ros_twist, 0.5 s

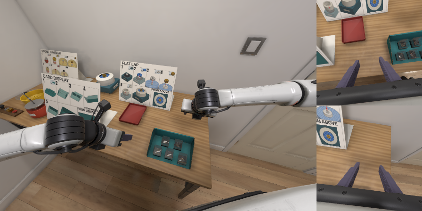R 478 -274 943, 49 -26 -83, -47 -88 0, 64. L 424 88 945, 43 -23 -87, -47 -88 0, 64. Base. Head -12 44. Camera 150 -18 1365, 70 -15 -69, -21 -98 0

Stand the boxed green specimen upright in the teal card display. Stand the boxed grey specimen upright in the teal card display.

right_twist: {linear: {x: 0.003, y: -0.004, z: 0.001}, angular: {x: 0.00, y: 0.00, z: 0.00}}
right_gripper: {position: 0.064}
left_twist: {linear: {x: 0.000, y: 0.000, z: 0.000}, angular: {x: 0.00, y: 0.00, z: 0.00}}
left_gripper: {position: 0.064}
cmd_vel: {linear: {x: 0.000, y: 0.000}, angular: {z: 0.000}}
head: {pan: 0.00, tilt: 0.00}
